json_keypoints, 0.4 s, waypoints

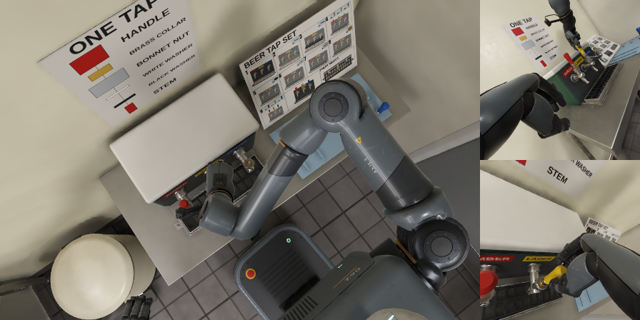R 469 -4 1060, 1 0 -100, 74 -67 0, 23, tips 17 26 124, 25 66 124, 6 65 125, -13 42 57. L 331 371 975, 37 -39 -84, -60 59 -54, 22, tips 17 -27 123, 25 -66 124, 6 -66 125, -14 -66 121. Base. Camera 316 44 2107, 15 -12 -98, -64 -76 0
{"right": {"points": [468.0, -3.8, 1180.1, 452.7, 10.4, 1060.0, 484.6, -18.2, 1060.2], "thumb": [16.8, 26.1, 124.3], "index": [25.3, 66.1, 124.5], "middle": [5.6, 64.8, 124.6], "ring": [-13.5, 42.2, 56.9]}, "left": {"points": [286.6, 417.2, 1076.7, 318.3, 383.1, 964.2, 343.7, 358.3, 986.7], "thumb": [16.5, -27.4, 123.2], "index": [25.2, -66.0, 124.5], "middle": [5.6, -65.8, 124.9], "ring": [-14.3, -66.2, 121.0]}, "base": [0.0, 0.0, 0.000]}

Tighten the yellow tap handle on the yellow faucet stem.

{"right": {"points": [467.1, -2.0, 1180.1, 445.6, -6.0, 1059.9, 490.3, 1.7, 1060.3], "thumb": [16.6, 25.3, 124.1], "index": [25.0, 66.5, 124.5], "middle": [5.6, 67.6, 124.6], "ring": [-13.2, 40.5, 58.4]}, "left": {"points": [286.5, 417.0, 1077.2, 317.9, 383.3, 964.3, 343.9, 357.9, 987.4], "thumb": [16.8, -26.8, 122.9], "index": [24.8, -66.0, 124.4], "middle": [5.6, -65.6, 124.7], "ring": [-14.0, -65.9, 121.0]}, "base": [0.0, -0.1, 0.000]}
